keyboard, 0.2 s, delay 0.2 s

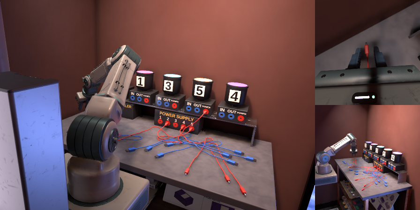R -409 436 1241, -38 82 43, 75 0 66, 30. Base. Camera 502, 2 30 95, 100 -6 0

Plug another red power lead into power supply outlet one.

> a6 f24 w3 q1
